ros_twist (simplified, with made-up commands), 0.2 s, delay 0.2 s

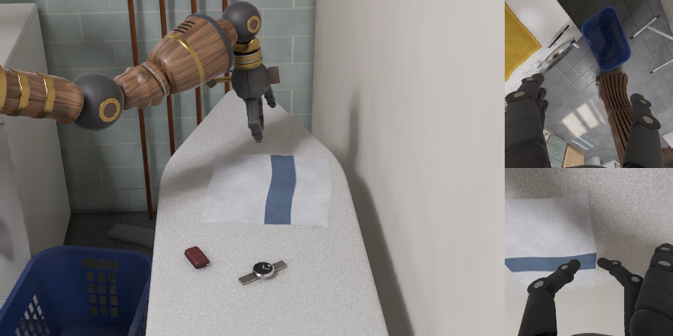R 740 -327 950, 6 -14 -99, 80 61 -4, 25, tips 0 -22 145, 23 99 132, 0 21 147, -23 99 132. L 436 369 1169, 0 0 -100, 0 -100 0, 126, tips 0 76 145, 23 -74 147, 0 -74 147, -23 -74 147. Camera -300 -1264 1755, 62 57 -54, 67 -74 -1

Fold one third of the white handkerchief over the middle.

right_twist: {linear: {x: 0.018, y: -0.054, z: -0.053}, angular: {x: 0.03, y: 0.02, z: 0.00}}
right_gripper: {position: 0.026}
right_thumb: {thumb_x: 0.000, thumb_y: 0.000, thumb_z: 0.000}
right_index: {index_x: 0.000, index_y: 0.000, index_z: 0.000}
right_middle: {middle_x: 0.000, middle_y: 0.000, middle_z: 0.000}
right_ring: {ring_x: 0.000, ring_y: 0.000, ring_z: 0.000}
left_twist: {linear: {x: -0.001, y: 0.003, z: -0.001}, angular: {x: 0.00, y: 0.00, z: 0.00}}
left_gripper: {position: 0.126}
left_thumb: {thumb_x: 0.000, thumb_y: 0.000, thumb_z: 0.000}
left_index: {index_x: 0.000, index_y: 0.000, index_z: 0.000}
left_middle: {middle_x: 0.000, middle_y: 0.000, middle_z: 0.000}
left_ring: {ring_x: 0.000, ring_y: 0.000, ring_z: 0.000}
